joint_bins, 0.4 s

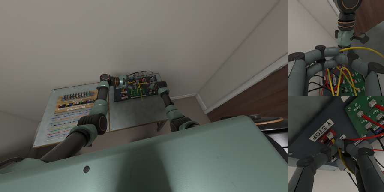R joints 14 -2 71 3 -53 -53, 619 -205 59, 54 8 -84, 50 77 39, 0, tips 0 -5 146, 12 5 148, -12 2 146. L joints 34 -10 49 64 -82 -44, 584 -77 232, 0 -95 -31, -77 20 -61, 0, tips 0 6 130, 12 -3 131, -12 -3 131. Torso joints 889. Base. Camera 120 -15 812, 50 -11 -86, -22 -98 0

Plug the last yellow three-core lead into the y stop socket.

128 128 128 128 128 128 32 128 115 130 128 141 129 128 139 129 128 128 128 128 128 128 0 128 128 128 128 128 128 128 128 128 128 128 128 128
